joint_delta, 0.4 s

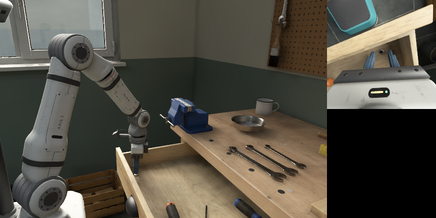R joints -30 15 126 5 42 42, 391 205 37, -8 2 -100, 26 96 0, 37. Torso joints 299. Camera 170 -675 574, 35 89 -30, 93 -36 0

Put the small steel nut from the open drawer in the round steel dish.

R503521508503471493500
